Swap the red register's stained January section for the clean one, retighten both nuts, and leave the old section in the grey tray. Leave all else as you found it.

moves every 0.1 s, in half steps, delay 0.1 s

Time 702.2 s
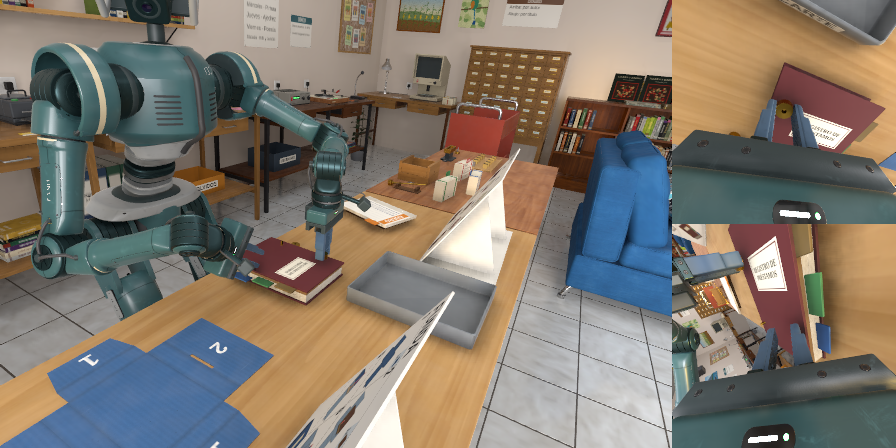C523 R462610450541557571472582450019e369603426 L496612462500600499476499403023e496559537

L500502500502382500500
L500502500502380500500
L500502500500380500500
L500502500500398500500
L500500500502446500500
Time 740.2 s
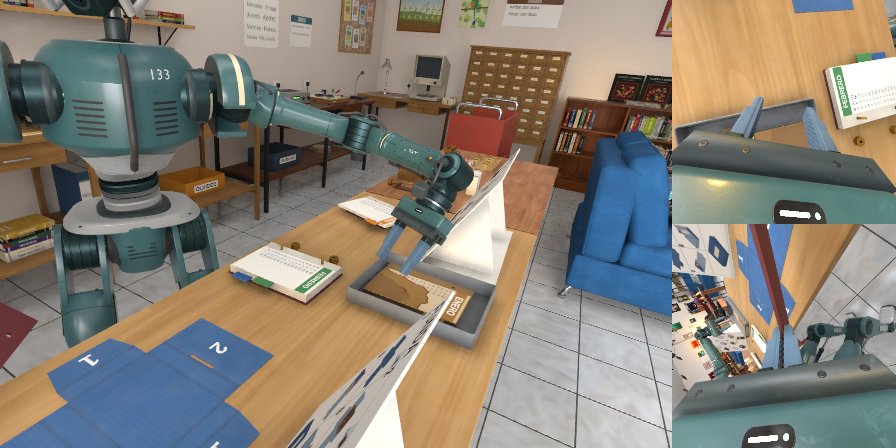C523 R365586359576564513437577487003e293585411 L530594425451582469441496581057e515547504

hold
hold
hold
B499501501
B497503508
L500500502 B494507521
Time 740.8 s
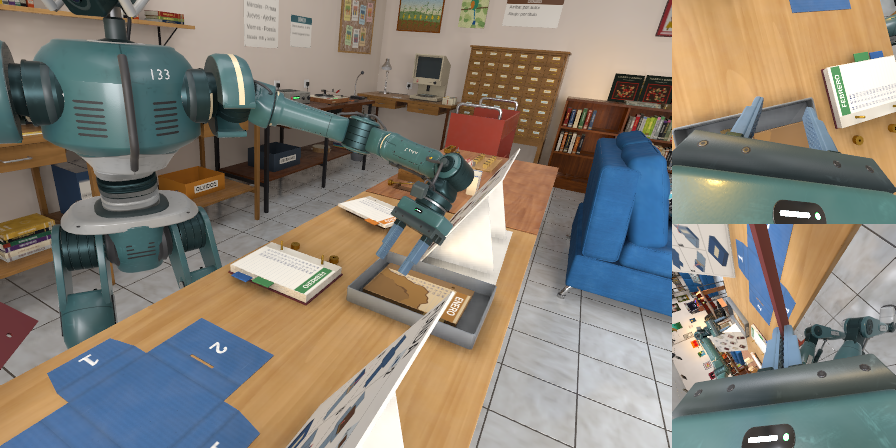C523 R366586359576564513437577487003e293585411 L530594426451581469442496581057e515547504

B490511535
B485516549
B481519559
B478522567
B477523572
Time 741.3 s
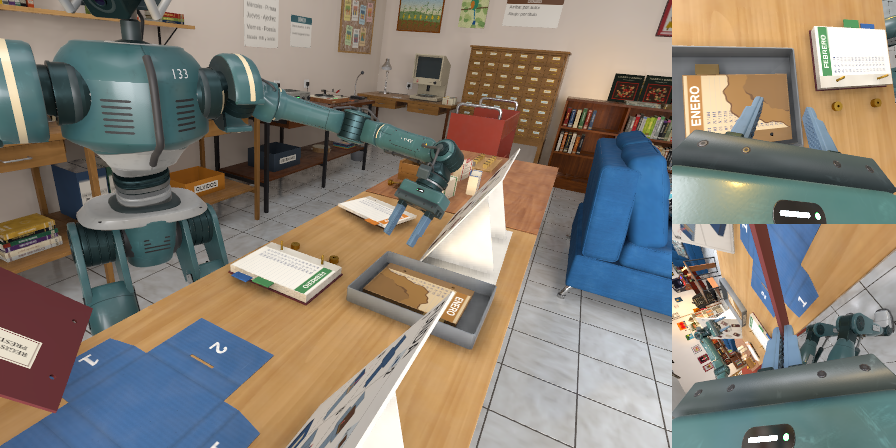C523 R388586368572564525440577477003e305585408 L539594461457581461429496570057e511547531

B477524574
B478523571
B479521566
B482518557
B485515547
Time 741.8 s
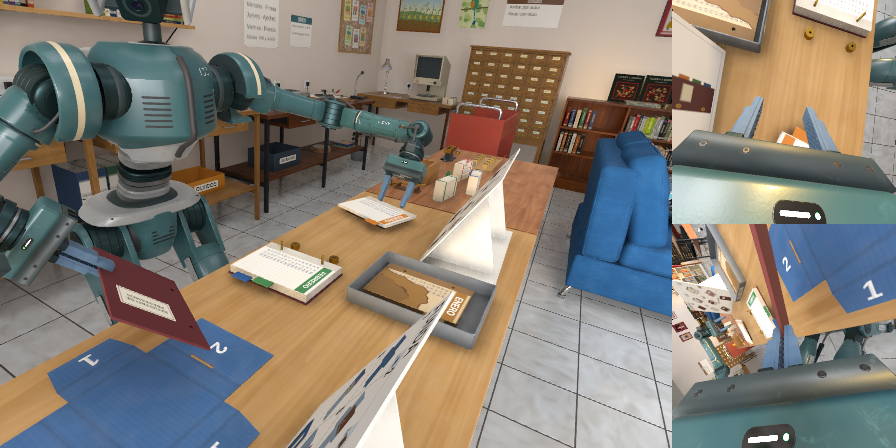C523 R419586389563564543448576462003e329585406 L540594519468581451413496549057e495547580

B489511535
B494506521
hold
hold
hold
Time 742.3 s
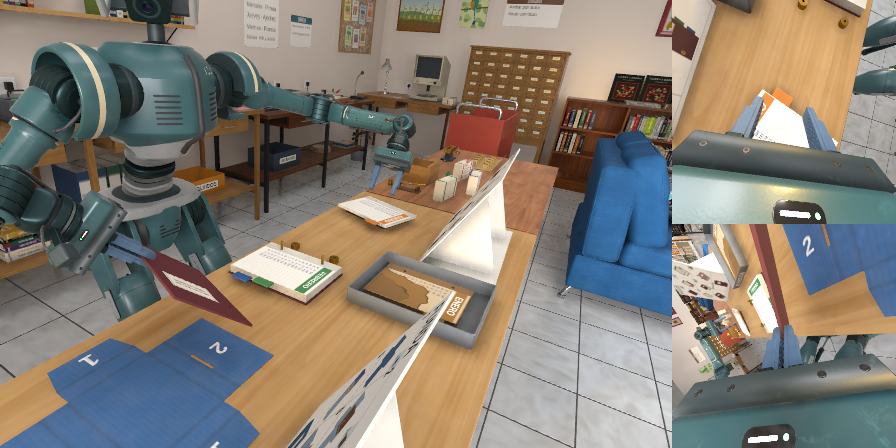C523 R427586398559564549452576457003e339585407 L537594538473581449409496541057e484547599

hold
hold
hold
L498504498498504500500
L496508497494510503500
L491516493491520505500
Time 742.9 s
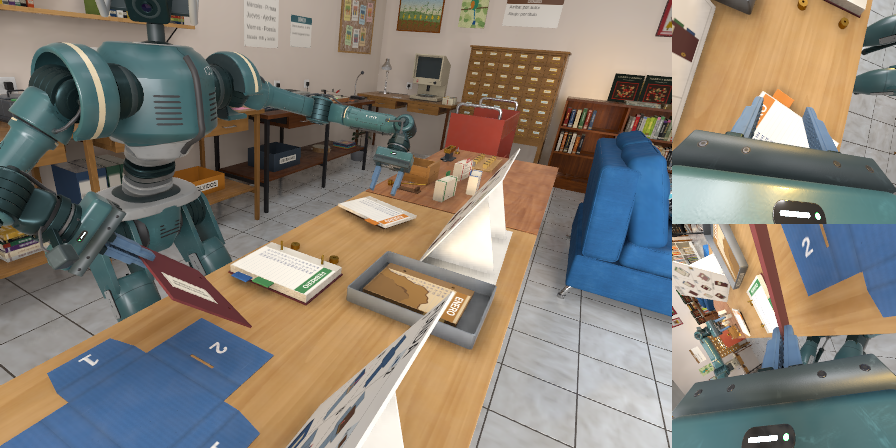C523 R427586397559564549452577457003e338585407 L537595538472581449410496543057e484548598

L489522489489528505500
L484528486487534506500
L484530486485536506500
L487530490487532506500
L489526493490524503500
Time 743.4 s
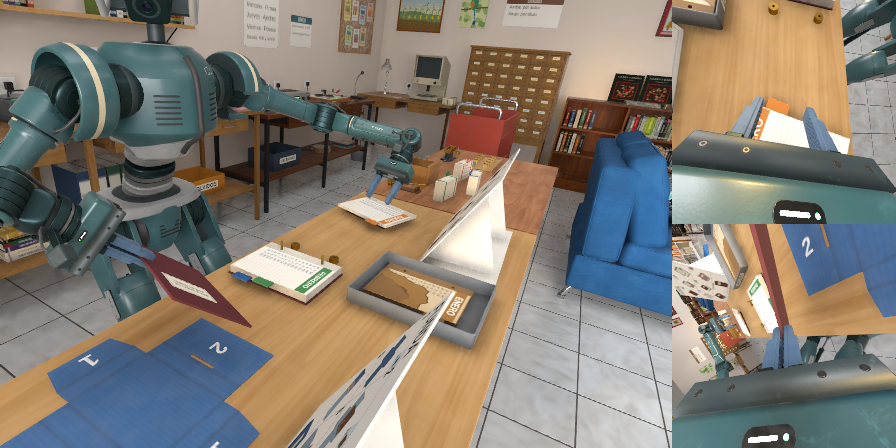C523 R427586397559564549452577457003e338585407 L534601535455573449424498565057e489553589

L494518497494514503500
L498510498
L500506500500502500500
hold
L500500500
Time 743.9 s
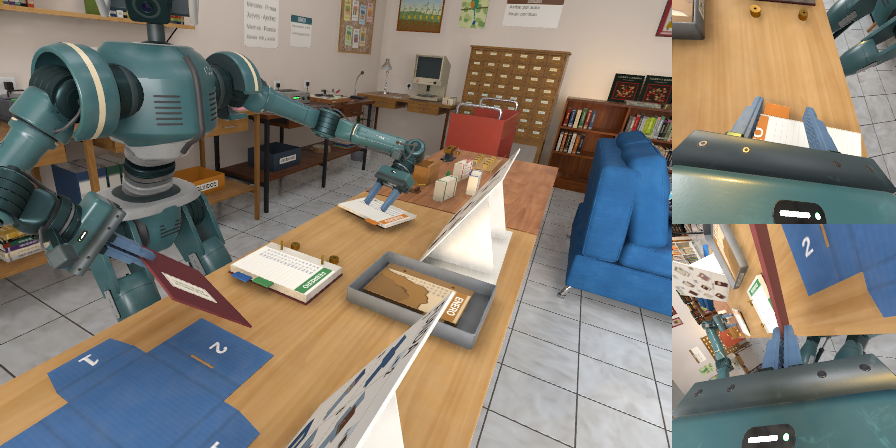C523 R427586397559564549452577457003e338585407 L532605534447570452432500574057e491556584

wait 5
L500500498
hold
hold
hold
L500506496
L499512494500500500497
L497520490
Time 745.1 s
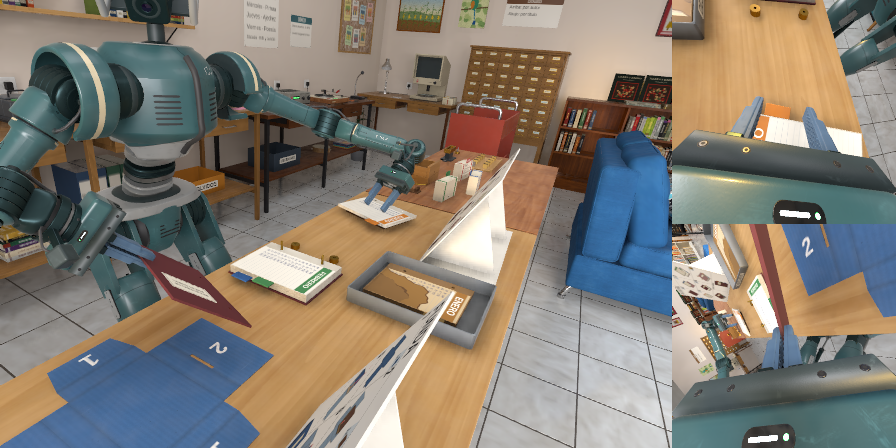C523 R427586397559564549452577457003e338585407 L532605533447570452433500574057e491556583

L494526487
L492532487
L495534491
L497530494
L500524496
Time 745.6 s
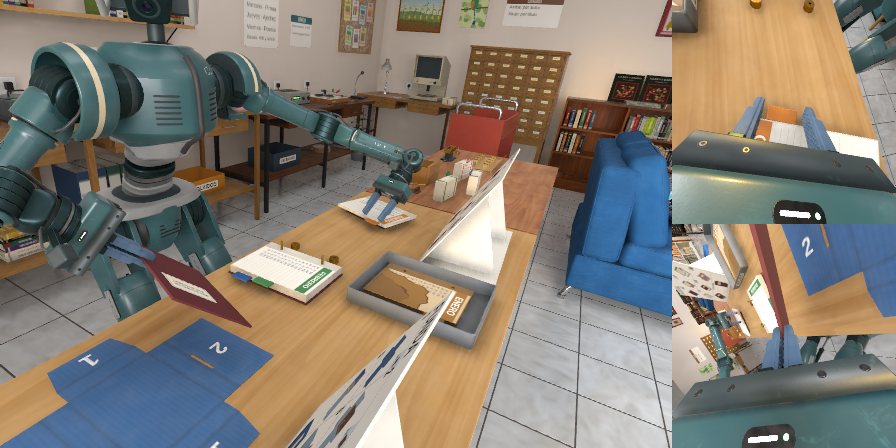C523 R427586397559564549452577457003e338585407 L531613530447570452433500574054e491559581

L500516500
L500510500
hold
L500502500
L500500500500498500460
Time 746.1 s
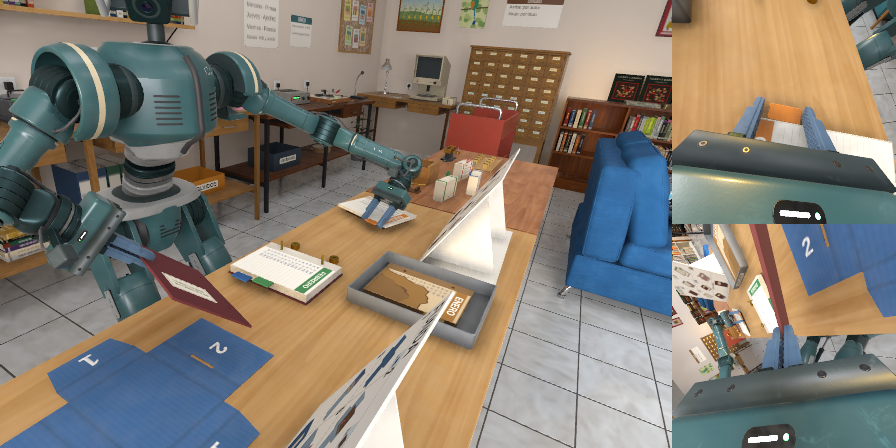C523 R427586397559564549452577457003e338585407 L531617530447570452433500574054e491561579

L500500500500498500460
L500498500500500500460
L500498500500500500490
L500500500500500500490
L500500500500500500490
hold
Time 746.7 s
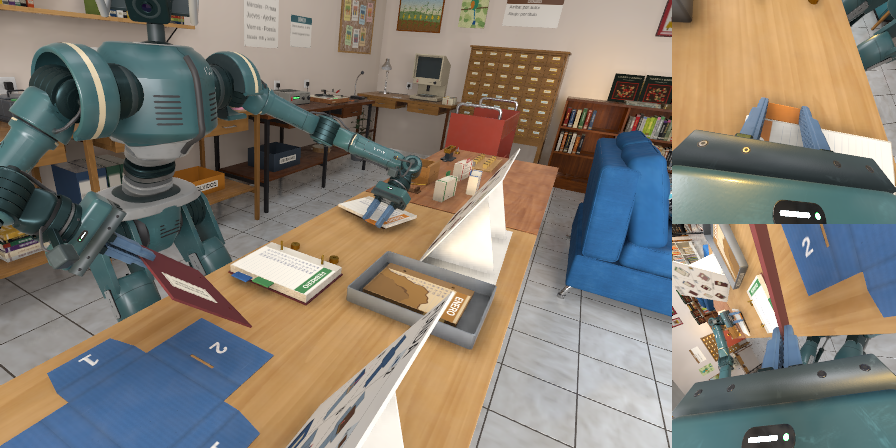C523 R427586397559564549452577457003e338585407 L531617530448570452432500573044e491561580

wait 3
L500494500
L500490500
L500482502
L500474500
L498468496
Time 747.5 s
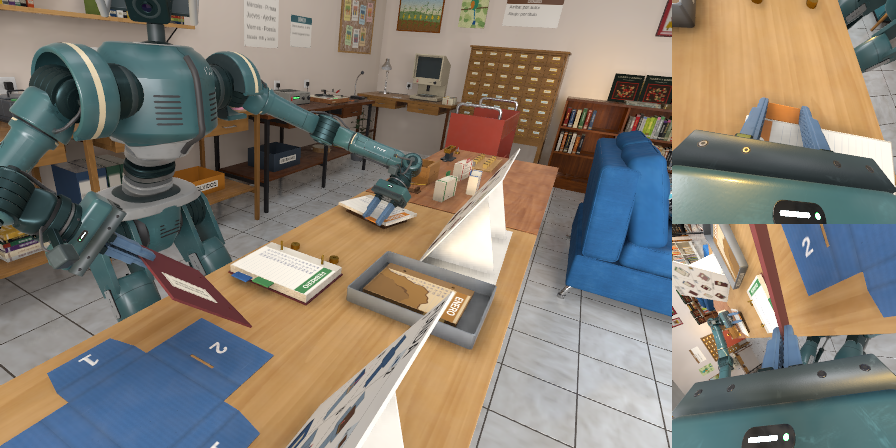C523 R427586397559564549452577457003e338585407 L531614530447570451432500573044e490560580

L494468487
L484472468502498500500
L473478449502494500500
L463486428500492500500
L457492413500492500500
